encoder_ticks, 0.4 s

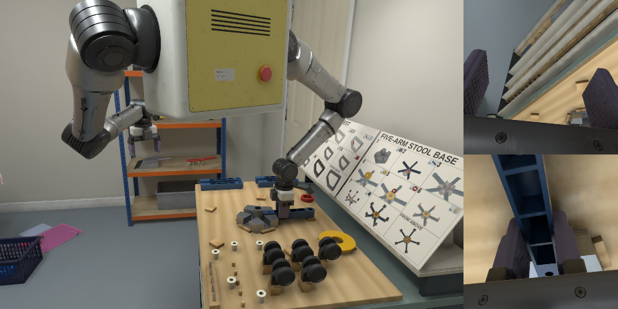R joints -16 67 -63 115 11 -48 12, 81 -360 875, 0 0 -100, -87 49 0, 25. L joints 46 4 -56 77 39 -101 54, 530 -16 1075, 0 0 -100, 0 -100 0, 94. Torso joints 600. Base. Camera -571 409 1406, 75 -60 -29, -62 -78 1
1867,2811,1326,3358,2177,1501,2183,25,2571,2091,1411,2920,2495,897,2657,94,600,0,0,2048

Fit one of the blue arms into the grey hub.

1866,2809,1326,3356,2175,1502,2183,44,2571,2091,1411,2920,2495,897,2657,94,600,0,0,2048
